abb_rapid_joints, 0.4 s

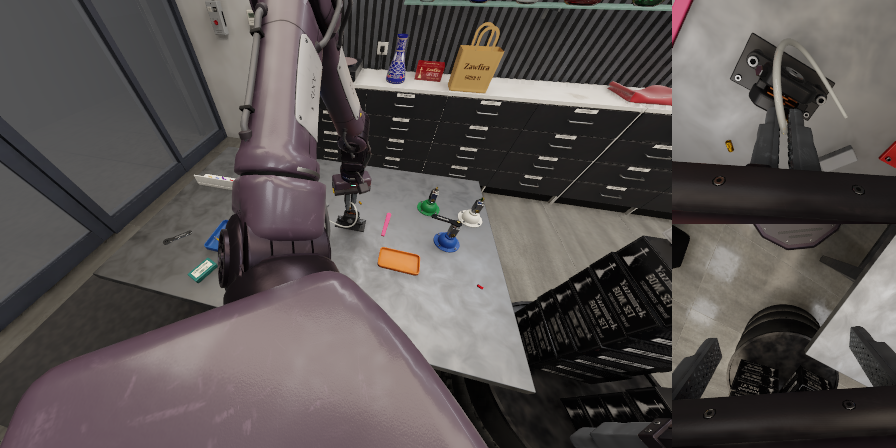R joints 163 32 -116 134 -56 54 -165, 295 -86 317, 0 0 -100, 0 100 0, 110. L joints -25 139 -39 105 -13 28 -160, 329 560 76, 0 0 -100, -98 18 0, 7. Torso joints 746. Base. Head 68 49. Camera 83 75 604, 25 61 -75, 93 -38 0
T_ROB_R: MoveAbsJ [162.6,31.9,-115.6,133.7,-56.4,54.2,-165.5], vmax, fine, tool0;
T_ROB_R: g_MoveTo 110.0;
T_ROB_L: MoveAbsJ [-25.2,139.0,-38.7,105.1,-12.9,28.4,-159.7], vmax, fine, tool0;
T_ROB_L: g_MoveTo 6.7;
Set_torso [745.5];
Set_base [0.0,0.0,0.0];
Set_head [67.9,48.7];

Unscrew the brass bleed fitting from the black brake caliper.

T_ROB_R: MoveAbsJ [162.6,32.0,-115.6,133.7,-56.4,54.2,-165.5], vmax, fine, tool0;
T_ROB_L: MoveAbsJ [-19.5,133.8,-36.7,105.3,-22.5,26.4,-130.6], vmax, fine, tool0;
T_ROB_L: g_MoveTo 0.4;
Set_base [0.1,-0.1,0.0];
